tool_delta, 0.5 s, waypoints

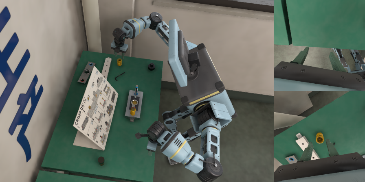R -48 1319 1261, 0 100 0, 93 0 -38, 44. L 162 1283 542, 1 100 -1, 28 0 96, 70. Base. Camera 2260, 5 81 58, 100 -6 0

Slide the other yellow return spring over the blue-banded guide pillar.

R499502550500500500500 B500500500
